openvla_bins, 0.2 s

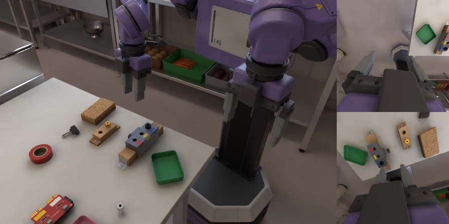R -100 -56 799, -6 81 58, -71 -44 55, 42. L 167 28 561, 0 79 62, -71 -43 55, 94. Camera 608, 0 -78 -62

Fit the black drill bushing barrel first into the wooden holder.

141 152 132 127 128 129 114 128 128 128 128 128 128 255
